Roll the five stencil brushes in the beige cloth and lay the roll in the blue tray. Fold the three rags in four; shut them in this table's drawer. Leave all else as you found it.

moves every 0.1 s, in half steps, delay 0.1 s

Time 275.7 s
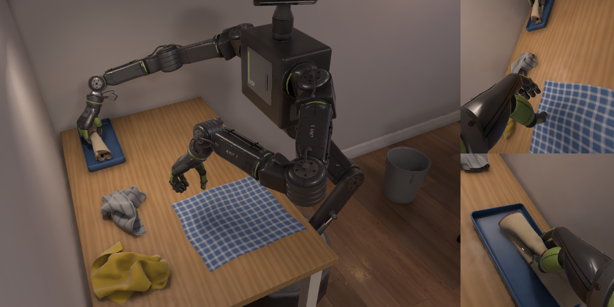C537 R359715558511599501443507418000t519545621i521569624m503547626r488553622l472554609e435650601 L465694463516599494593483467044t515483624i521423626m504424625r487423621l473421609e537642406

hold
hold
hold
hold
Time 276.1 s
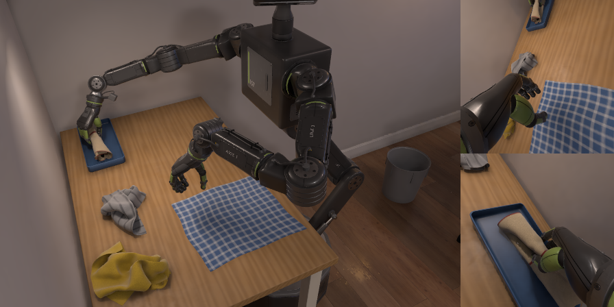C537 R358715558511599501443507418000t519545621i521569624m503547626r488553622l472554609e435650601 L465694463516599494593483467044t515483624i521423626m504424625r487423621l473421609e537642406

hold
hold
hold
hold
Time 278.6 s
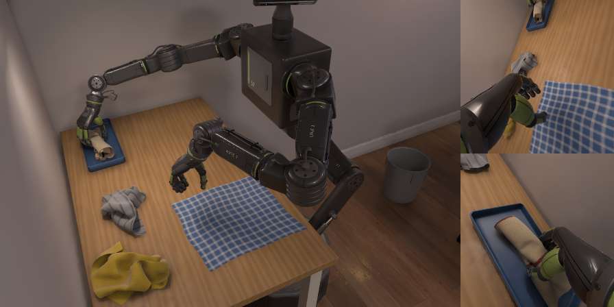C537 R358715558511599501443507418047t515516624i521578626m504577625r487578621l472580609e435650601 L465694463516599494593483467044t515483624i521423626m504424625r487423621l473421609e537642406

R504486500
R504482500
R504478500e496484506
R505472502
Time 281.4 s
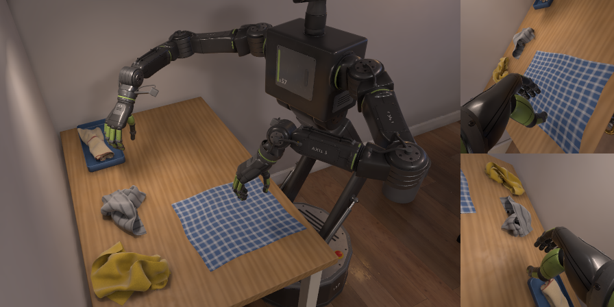C537 R409689511500600500461500408047t515516624i521578626m504577625r487578621l472580609e449638602 L518693455517599499598483495044t515483624i521423626m504424625r487423621l473421609e603642422

B478503532
R494502500 B490502515
hold
hold
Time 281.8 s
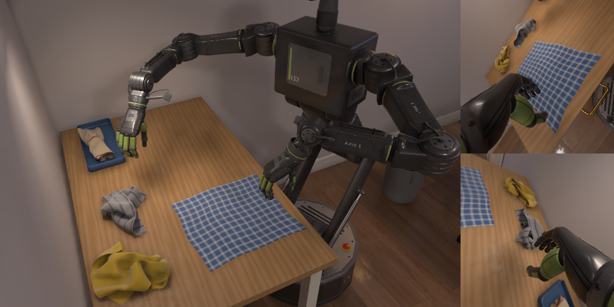C537 R416689505500600500467500406047t515516624i521578626m504577625r487578621l472580609e451638597 L529693456517599500599483501044t515483624i521423626m504424625r487423621l473421609e616642427

hold
hold
hold
hold
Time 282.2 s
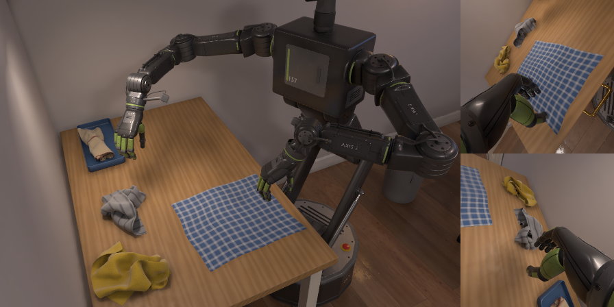C537 R415690504500600500466500406047t515516624i521578626m504577625r487578621l472580609e451638598 L528694455517599500599483501044t515483624i521423626m504424625r487423621l473421609e615642427

hold
hold
hold
R513498484500496500500t500501500i500499500r500499500 L502500506501506502500t500501500m500499500
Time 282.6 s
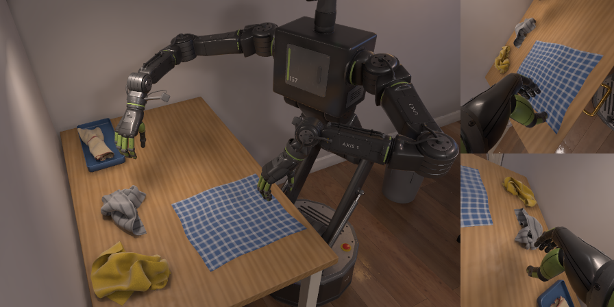C537 R415690504500600500466500406047t515516624i521578626m504577625r487578621l472580609e451638598 L528694455517599500599483501044t515483624i521423626m504424625r487423621l473421609e615642427

R526498466500492500500 L503500512499512503500
R537500451500490500500 L503502514499516503500
R540502444500488500500 L501504514501518504500
R546502437498486501500 L500508517501520504500
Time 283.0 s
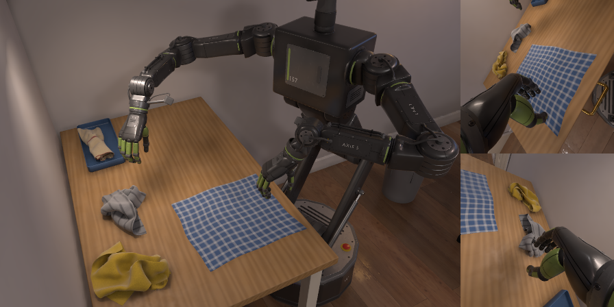C537 R422690495501600500473501404045t515517624i521577626m504577625r487577621l472580609e450640591 L528694458515599498598485490045t515483624i521423626m504423625r487423621l473421609e616643427

R548504432499484503500 L501510519501522504500
R554506430501482502500 L502510521502526506500
R554506430500482500500e502506433 L502512521502528506500
R554506430500482500500e505504436 L502514521502528506500
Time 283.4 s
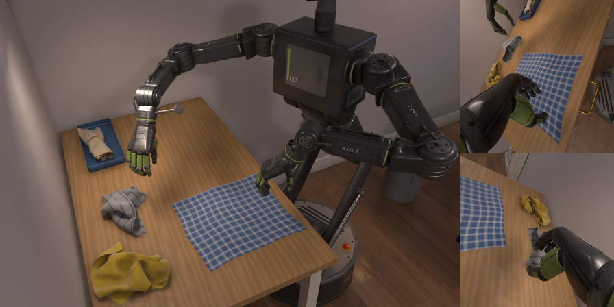C537 R431692482500600500484500401045t515517624i521577626m504577625r487577621l472580609e450641582 L528697461511599497596488475045t515483624i521423626m504423625r487423621l473421609e616644428

R551508433498482501500e508506437 L500514522502528506500
R551510437498482501500 L498516522502528506500
R548512442500484500500 L498518522502530506500
R551516444500482500500 L500518522501530504500
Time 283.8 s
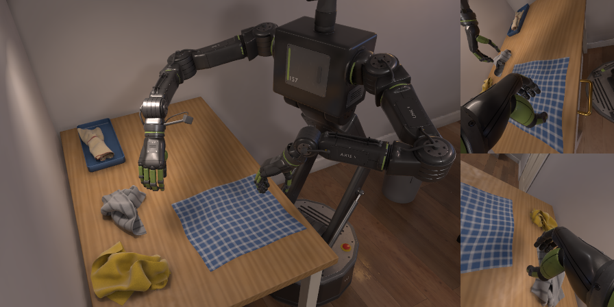C537 R442694467500600500497500400045t515517624i521577626m504577625r487577621l472580609e451643568 L527700465507600497589492455045t515483624i521423626m504423625r487423621l473421609e615646428

R555520442500482500500 L500518522503528503500
R555526444498482501500 L499520520504526505500
R554530447498482501500 L499522520504526505500
R549534451500482500500 L498528518503528503500
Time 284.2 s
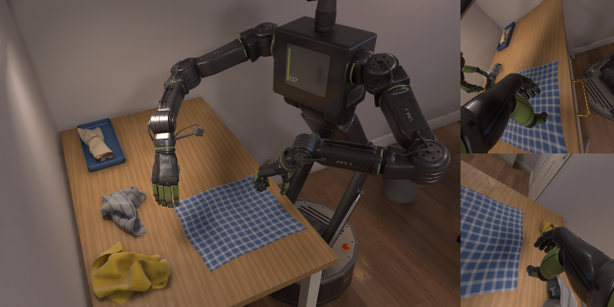C537 R455701453500600500513500401045t515517624i521577626m504577625r487577621l472580609e457647552 L527706470503600498576497435045t515483624i521423626m504423625r487423621l473421609e613649429

R543536455500482500500 L497536519503528503500
R537544462500484500500 L497544519503528503500
R531550469498486501500 L498546518503528503500
R523558476497488499500 L498540516503524503500
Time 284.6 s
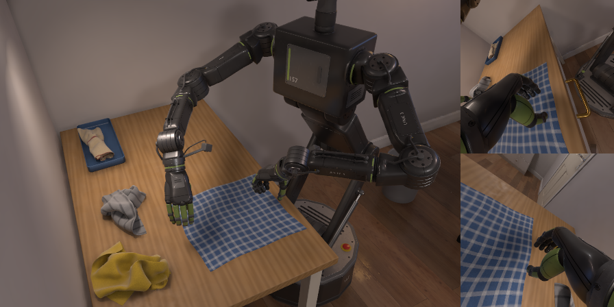C537 R462709445500600501523501403045t515517624i521577626m504577625r487577621l472580609e463651544 L526714473501600500563499423045t515483624i521423626m504423625r487423621l473421609e610653430

R517560483497490499500 L498530511503518503500e483514505
R510540492498494501500 L498516507501510502500
hold
L501498504
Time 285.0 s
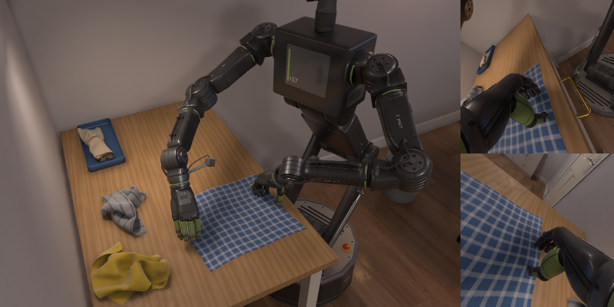C537 R465719442500600499529499404045t515517624i521577626m504577625r487577621l472580609e470657537 L525719475499600501554501416045t515483624i521423626m504423625r487423621l473421609e606656431

hold
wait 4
R500496504
hold
hold
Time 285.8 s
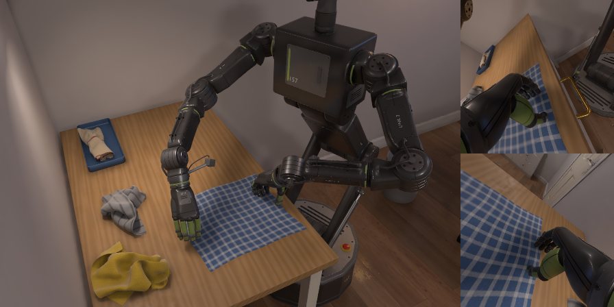C537 R465719442500600499529499404045t515517624i521577626m504577625r487577621l472580609e469657537 L525719475499600501554501416045t515483624i521423626m504423625r487423621l473421609e607656431

R499498503
hold
L501500502
R503502503 L501504502
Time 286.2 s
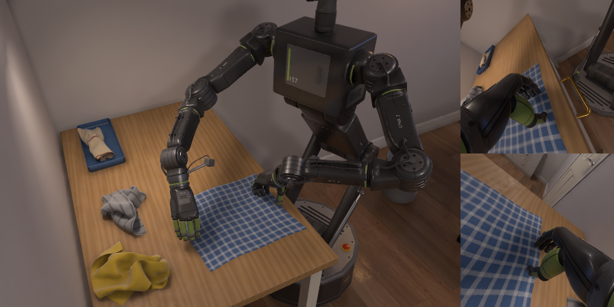C537 R464719442500600499529499404045t515517624i521577626m504577625r487577621l472580609e469657537 L525719475499600501554501416045t515483624i521423626m504423625r487423621l473421609e607656431

R501508504 L501508502
R501512502 L499510503
R501510502 L499510503
R501508504 L501508502
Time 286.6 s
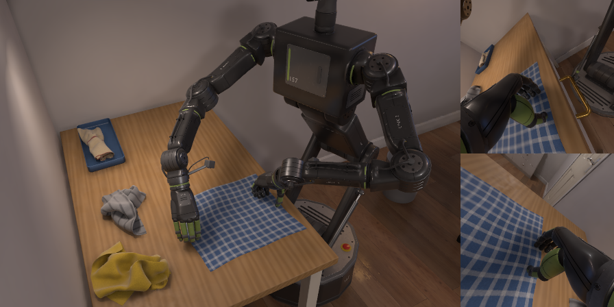C537 R465720442500600499529499404046t515516624i521576626m504577625r487577621l472580609e470658537 L525721475499600501554501416045t515484624i521424626m504423625r487423621l473421609e606657431

L501510502t500499500
L500508500
Ri501501500 L500506500i500499500
Rt501501500m500499500 Lt500498501
Rt501502500
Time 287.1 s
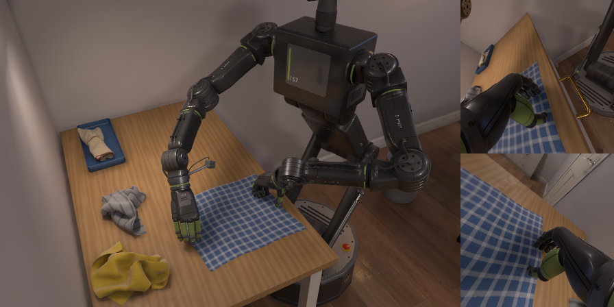C537 R465720442500600499529499404046t515516624i521576625m504577625r487577621l472580609e471658537 L525721475499600501554501416046t515485624i521424625m504423625r487423621l473421609e606657431

Lt500497500
L503506501i499499500
Lt499497500
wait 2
Rt500506500i500495500m500495500r500495500l500495500 Lt500494500i501505500m500505500r500505500l500506500
Rt500505500 L501506502500500500500
Ri500495500l500495500 Lm500505500r500505500l500506500
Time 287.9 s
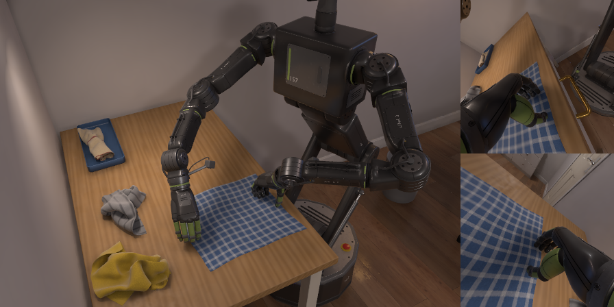C537 R465720442500600499529499404045t515516624i521576625m504576625r487576621l472579609e471658536 L525721475499600500554501416045t515484625i521424625m504424625r487424621l472422609e606657431

Rt500505500i500495500m500495500r500495500l500495500 Lt500494500i500505500m500505500r500505500l500505500
Ri500495500m500495500l500495500 Li500505500m500505500r500505500l500505500
Rt500505500i500495500r500496500l500495500 Lt500494500i500505500m500505500r500505500l500505500
Rt501506500i500495500m500495500r500496500l500495500 Lt500493499i500505500m500505500r500505500l500505500
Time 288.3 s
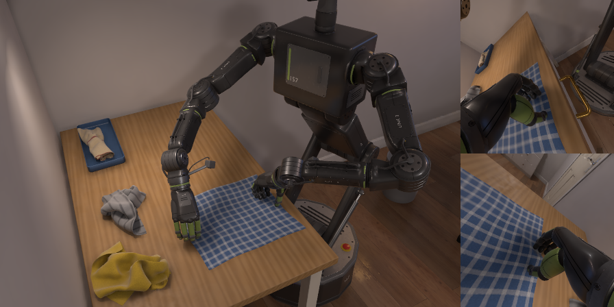C537 R465720442500600499529499404035t514518625i521569626m504569625r487569621l472571609e471658536 L525721475499600500554500416035t515481625i521431625m504431625r487431621l472431609e606657431

Ri500495500m500495500r500496500l500495500 Lt500492499i500505500m500505500r500505500l500505500
Rt501507500i500494500r500496500l500495500 Lt500492499i500506500m500505500r500505500l500505500
Rt500507500i500494500m500495500r500496500l501494500 Li500506500m500505500r500505500l500505500
Rt500507500i500494500m500495500r500496500l501494500 L502506499499500498500t501495500i500506500m500505500r500505500l500505500
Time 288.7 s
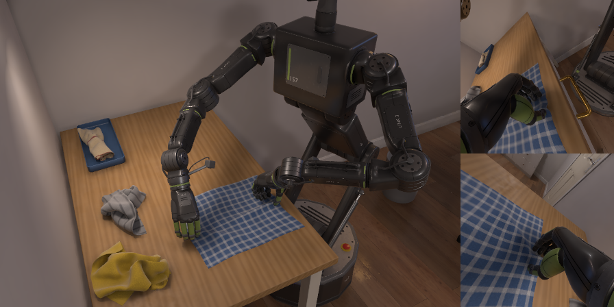C537 R465720442500600499529499404027t515521625i521563626m504563625r487565621l472565609e471657536 L525721475499600500554501416024t514475624i521435626m504437625r487437621l472437609e606657431

Rt500508499i500494499m500495500r500496500l500494500 Lt501495500i500507499m500505500r500505500l500505500
R499506503t500509499i500494499m500495500r500496500l500495500 Lt501495500i500507499m500505500r500505500l500505500
Rt500503499i500494500m500495500r500496500l500495500 Lt501495500i500507499m500505500r500505500l500505500
R501506502m500495500r500495500l500495500 Lt500495500i500505500m500505500r500505500l500505500
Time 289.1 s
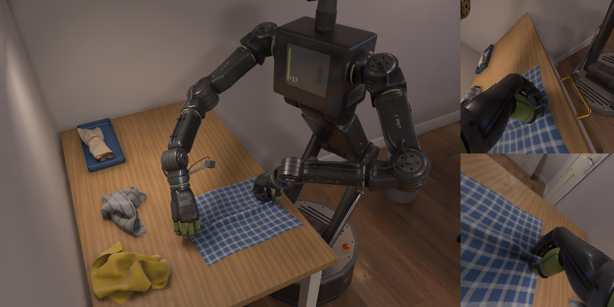C537 R465720442500600500529500404015t515527625i521556625m504557625r487560621l472558609e471657536 L525721475500600500554500416013t515471624i521442625m504443625r487443622l472443609e606657431

Ri500496500m500495500r500495500l500494500 L504508500t500495500i500505500m500505500r500505500l500505500
R500508504i500495499m500495500r500495500l500494500 Lt500494500i500505500m500505500r500505500l501505500
Ri500495499m500495500r500495500l500495500 L503508501t500497500i500506500m500505500r500505500l501505500
Rm500495500r500495500 L503506501i500507499m500506500r500504500
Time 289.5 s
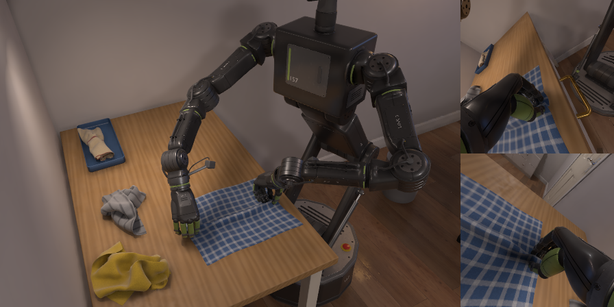C537 R465720441500600499529499404010t515526624i521551625m504552625r487555621l472552610e471658536 L525721475499600500554500416007t515469625i521446626m504448626r487449622l472448609e606657431

Rt500503500i500501500m500501500r500494500 Lt501494499i499504499m500501500
Rt500508499i500499500m500500499 Lt501489497i499505498m501502498
Rt501513498i499497499m500499499 Lt501484496i499505498m501503498
R500508504t501513497 L503508501
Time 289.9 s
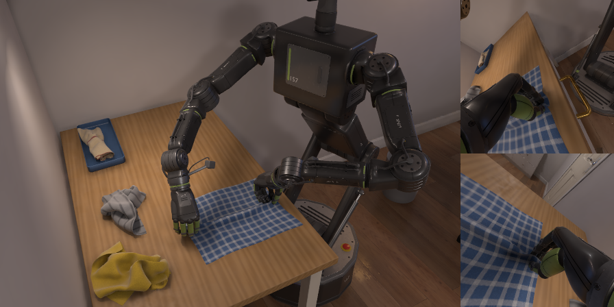C537 R465720442500600499529499404007t515527624i521549625m504549625r487548622l472549609e471658536 L525721475500600500554500416002t515467625i521450625m504450626r487452622l473451609e606657431

Ri499495498 Lt502486496
Rt501510498m500497499
L503506501
hold
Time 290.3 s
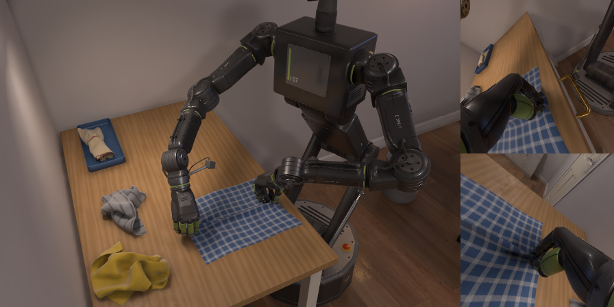C537 R465721442500600499529499404001t514532623i520548625m504548624r487547621l472549609e471658536 L525721475500600500554500416000t514465625i521450625m504451625r487453622l473451609e606657431

R498508505i500495498
Rt502509498i500494498m501497499
L503508501
hold
Rt501510497m500497499
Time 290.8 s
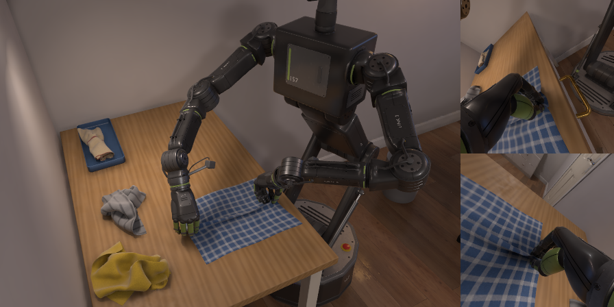C537 R465720442500600499529499404000t515533624i521548625m504547625r487547621l472549609e471658536 L525721475500600500554500416000t515465625i521450626m504451626r487453622l473451609e606657431

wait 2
Rt502515496i499491497m500496499 Lt502482495i499509497m500505498
Rt502517495i499490496m500495498 Lt502480493i499510496m500505497
Rt502518495
Lt502480493i499511496m501506497
R498506505 L501506502
R498504507t502519494 L501502502
R500498504 L503498501
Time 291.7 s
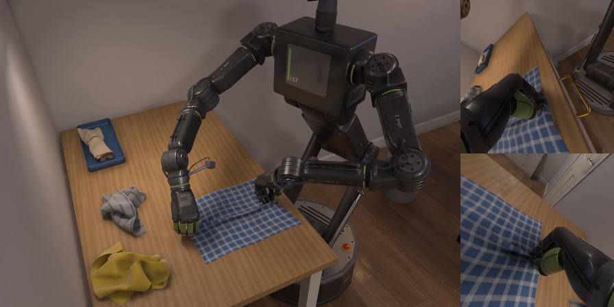C537 R465720441500600499529499404000t515533624i523548625m503546625r487547621l472549609e471658536 L525721475500600500554500416000t515463625i521450625m505450626r487453622l473451609e606657431

R500492504 L503492503m500506497
R500484504 L501486504
R500476504 L501478502
R500470504 L501472502m500505498
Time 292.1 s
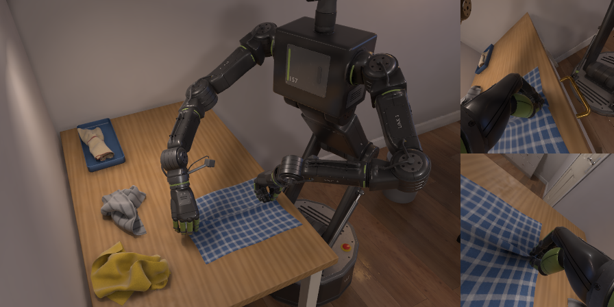C537 R465719442500600499529499404000t515533624i523548625m503547625r487547621l472549609e470657537 L525719475500600500554500416000t514457623i521452625m504452625r487453622l473451609e606656431

R501470504 L501470502
R501472502 L501472502
R501474502 L501476502
R501482502 L501486502t503489496i499507497m500502498r500498500l500499500
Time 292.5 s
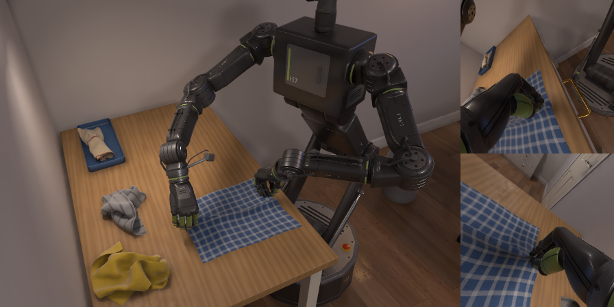C537 R465712442500600499529499404000t515533624i523548625m503547625r487547621l472549609e468654538 L525713475500600500554500416000t513457623i521452625m504453625r487453622l473451609e607654430

L501494502i499505497m500501498r500497500l500496500
Lt503488496i499506497
Lt503486495i499508497m501502498r500498500
Lm501503498
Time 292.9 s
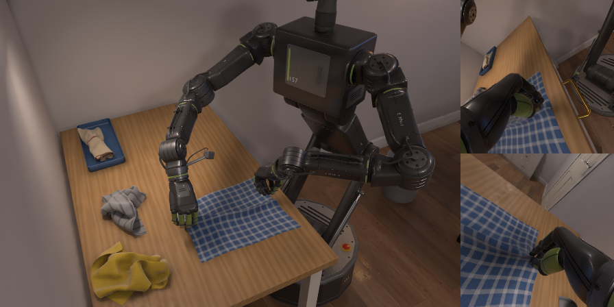C537 R465712442500600499529499404000t514533624i523548625m503547625r487547621l472549609e467654539 L525712475500600500554500416000t513456623i521450625m503451625r487450622l473448609e607654430

hold
Lt503488495i498509496
hold
hold
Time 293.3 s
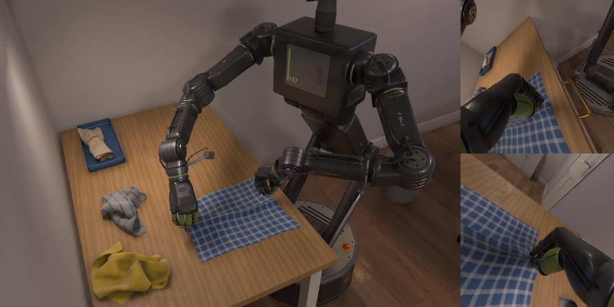C537 R465712442500600499529499404000t514533624i523548625m503547625r487547621l472549609e467654538 L525712475500600500554500416000t513456623i521450626m504450625r487449622l473447609e607654430

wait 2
Lt503496498i500502499m500498500r500494501l499494501
Lt502513501i501487501m500484501r500486501l498488501
Lt502523502i501476501m500475501r500475501l499479501
Lt502525502i500476500r501481500l500480500
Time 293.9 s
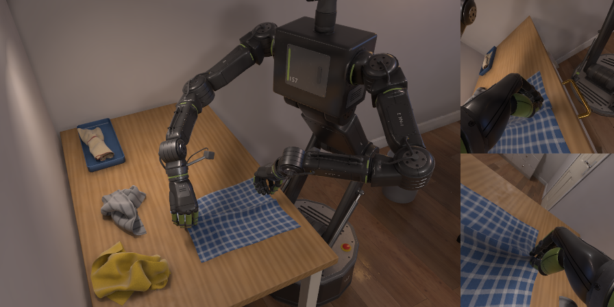C537 R465712442500600499529499404000t514533624i523548625m503547625r487547621l472549609e467654538 L525712475500600500554500416000t513456622i521447626m504446625r487444622l472442610e607654430

Lt500519501i500485499m500487500r501490499l501486499
Li500494499m500494499r500494499l501492499
hold
hold
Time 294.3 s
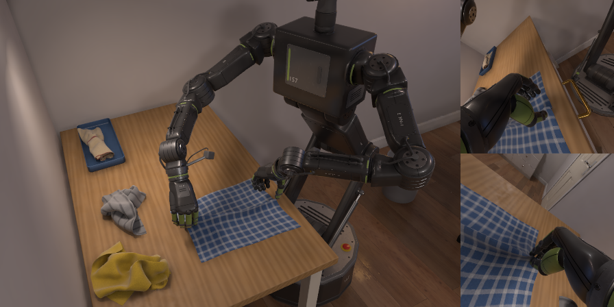C537 R465712442500600499529499404000t514533624i523548625m503547625r487547621l472549609e467654538 L525712475500600500554500416042t515482625i521424626m504424626r488425622l472422610e607654430

Li500499500
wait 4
L499500503
L498504501500502500500
L498506501
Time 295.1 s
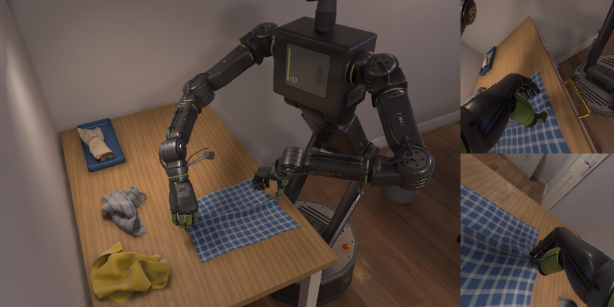C537 R465712442500600499529499404000t514533624i523548625m503547625r487547621l472549609e467654538 L525713475500600500554500416046t515484624i521423626m504422625r487422622l472420610e607654430

L498506501500502500500
L499508503500502500500
L498510501500504500500
L498512501
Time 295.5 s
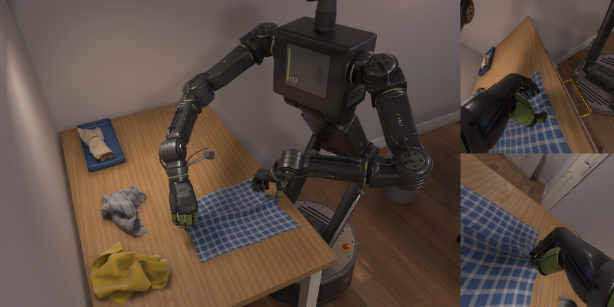C537 R465712442500600499529499404000t514533624i523548625m503547625r487547621l472549609e467654538 L525714474500600500553500415046t515484624i521423626m504422625r487422622l472420610e606655430

L497512499498504501500
L497512499498504501500
L497510499500504500500
L498510501
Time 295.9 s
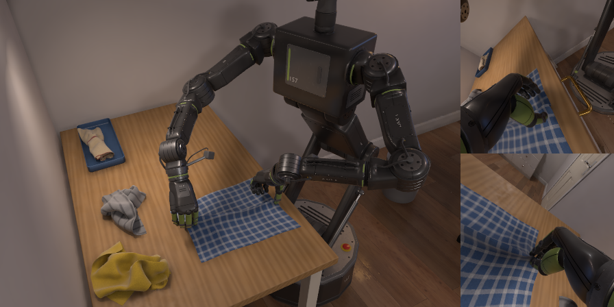C537 R465712442500600499529499404000t514533624i523548625m503547625r487547621l472549609e467654538 L524718474500600500550500414046t515484624i521423626m504422625r487422622l472420610e604656431

L498508501500502500500
L498508501
L498504501500502500500
hold
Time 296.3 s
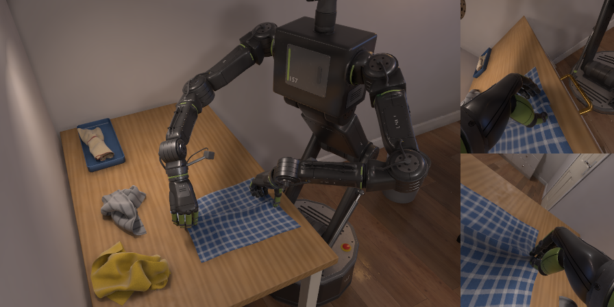C537 R465712442500600499529499404000t514533624i523548625m503547625r487547621l472549609e467654538 L524720473500600500549500413046t515484624i521423626m504422625r487422622l472420610e604657431

hold
L501498502
L501504502
L501510502
L501512504
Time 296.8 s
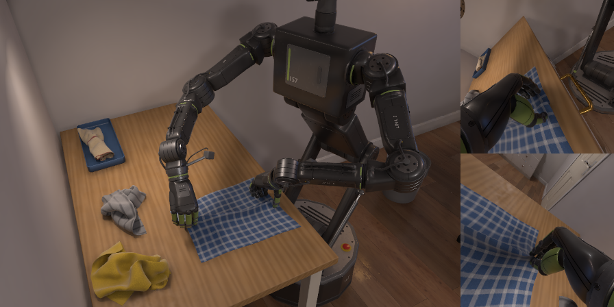C537 R465712442500600499529499404000t514533624i523548625m503547625r487547621l472549609e467654538 L524721473500600500549500413046t515484624i521423626m504422625r487422622l472420610e604658431

L501510502
hold
hold
L503508501
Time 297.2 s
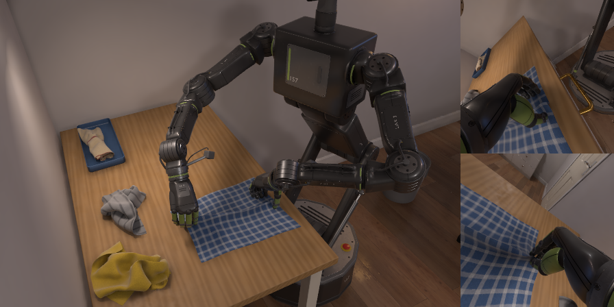C537 R465712442500600499529499404000t514533624i523548625m503547625r487547621l472549609e467654538 L524721474500600500549501413046t515484624i521423625m504423625r487422622l472420610e603658432

hold
L503506501m500500501
Li500498500
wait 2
Lt500494500i500504500m500505500r500505500l500504500
hold
Li500505500m500505500r500505500
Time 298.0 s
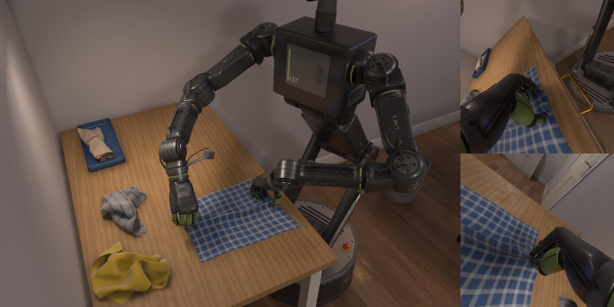C537 R465712442500600499529499404000t514533624i523548625m503547625r487547621l472549609e467654538 L524721474500600500549501413043t515483625i521424625m504425625r487424622l472422610e604658432

Lt500495500i500505500m500505500r500506500l500504500
Lt501495500i500505500m500505500r500506500l500504500
Lm500505500r500506500l500504500
Lt501494500i500505500m500505500r500506500l500505500
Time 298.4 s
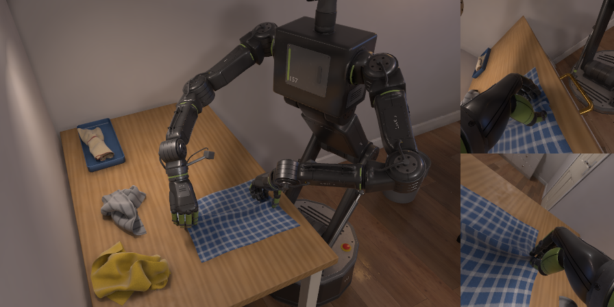C537 R465712442500600499529499404000t514533624i523548625m503547625r487547621l472549609e467654538 L524721473500600500549500413033t514479625i521430625m504431625r487432622l472428610e604658432

Li500504500m500505500r500506500l500505500
Lt500494500i500504500m500505500r500506500l500506500
Lt500493500i500505500m500505500r500506500l501506500
Lt500493499m500505500r500506500l501506500
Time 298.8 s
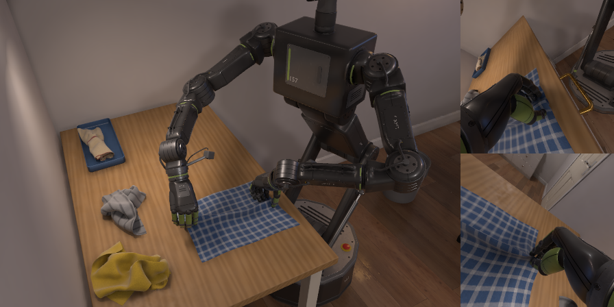C537 R465712442500600499529499404000t514533624i523548625m503547625r487547621l472549609e467654538 L524721473500600500549500413025t514476625i521434625m504436625r487439622l472434610e603658432

Lt501492499i500505500m500505500r500506500l500506500
Lt501493499i500505500m500505500r500506500l500506500
Li500505500m500505500r500506499l500506500
Lt500496500i500505500m500505500r500506499l500506500
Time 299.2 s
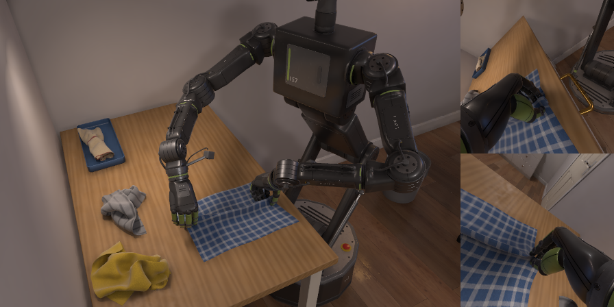C537 R465712442500600499529499404000t514533624i523548625m503547625r487547621l472549609e467654538 L523721474500600500548501413012t515468624i521440625m504442625r487446622l472442610e603658432

Lt500496500i500505500m500505500r500506500l500506500
Lt500496500i500505500m500505500r500505500l500506500
Lt500495500i500505500m500505500l500506499
L502508499t500494500i500505500m500506500
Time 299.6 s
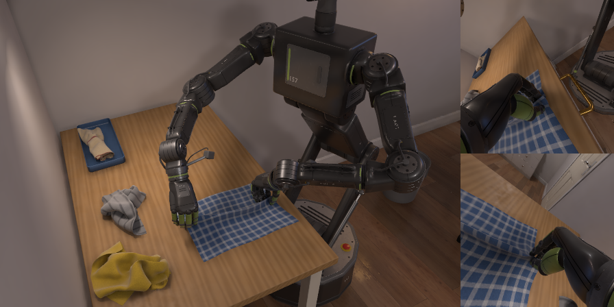C537 R465712442500600499529499404000t514533624i523548625m503547625r487547621l472549609e467654538 L523721474500600501549501413005t515466625i521446626m504446626r487453622l472449610e603658432

Lt500493500i500505500m500503500
L504508499t500497499i500506499m500500499
L504508499t500493498i500503499m500503499
Lt500488497i500507498m501505499
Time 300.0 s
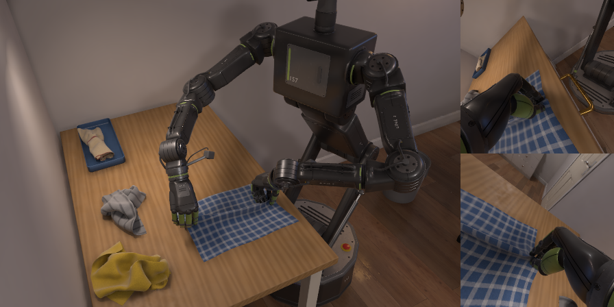C537 R465712442500600499529499404000t514533624i523548625m503547625r487547621l472549609e467654538 L523721474500600500549500413004t515466626i521447626m504447626r487453621l472451609e603658432

L502506499t501484495i499508497m501506498
Lt502483495m501506498
hold
hold
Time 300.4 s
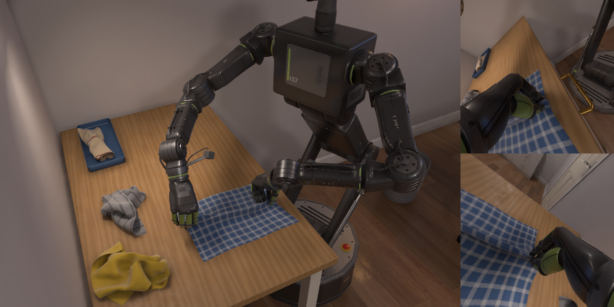C537 R465712442500600499529499404000t514533624i523548625m503547625r487547621l472549609e468654538 L523721474500600500548500413001t515464625i521447626m504449626r487453621l472451609e603658432

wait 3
Lt502484495i499510496
L504504500t502479493i499512496m500507497
R499492503 L504488500i499512495
R497484503502500499500 L503470503
R496476506 L500456506t502480492i499512495
R497472510 L500454511m501508496
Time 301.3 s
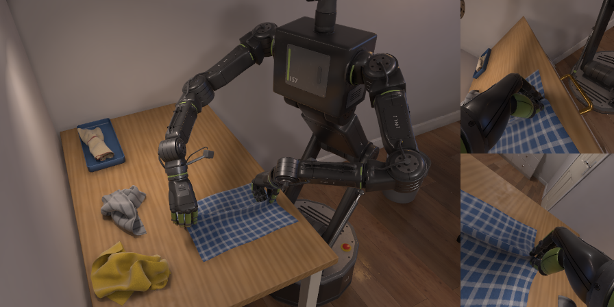C537 R464710442500600500529500404000t514533624i523548625m503547625r487547621l472549609e467653539 L524717474500600500549500413000t514462625i521447626m504448627r487453621l472451609e604656431

R497468514 L501454513497498499500
R495466515 L499456513499496498500
R493466516 L498456516500496500500
R492466518 L498458518500496500500
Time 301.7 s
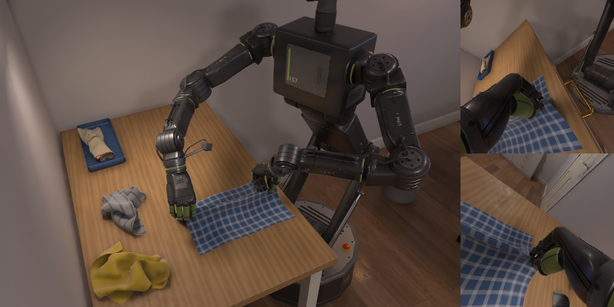C537 R463705444500600500529500404000t514533624i523548625m503547625r487547621l472549609e464651541 L523709476500600500550500413000t515462625i522447626m504448627r487453622l472451609e603653430

R493466520 L498458518
R492464523e483480522 L496460523500498500500
R490462530 L494460528500498500500
R488462535500502500500 L492458533500496500500
